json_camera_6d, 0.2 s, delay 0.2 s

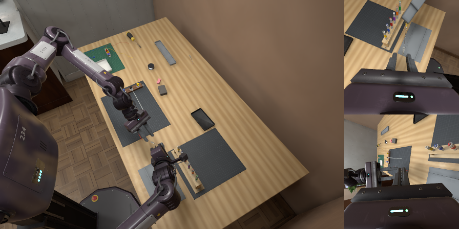R -47 139 967, -8 -39 92, 48 79 38, 0. L -110 104 1038, 50 77 39, -67 63 -39, 26. Base. Camera 1905, -5 -55 -83
{"right": {"position": [-0.047, 0.139, 0.967], "rotation": [0.871, -0.476, -0.122, 0.484, 0.789, 0.379], "gripper": 0.000}, "left": {"position": [-0.110, 0.104, 1.038], "rotation": [0.547, 0.072, -0.834, -0.674, 0.628, -0.388], "gripper": 0.026}, "base": [0.000, 0.000, 0.000]}

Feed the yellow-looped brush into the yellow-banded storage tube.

{"right": {"position": [0.006, 0.138, 0.969], "rotation": [0.872, -0.432, -0.231, 0.472, 0.867, 0.160], "gripper": 0.000}, "left": {"position": [-0.130, 0.065, 1.091], "rotation": [0.547, 0.072, -0.834, -0.675, 0.628, -0.388], "gripper": 0.026}, "base": [0.000, 0.000, 0.000]}
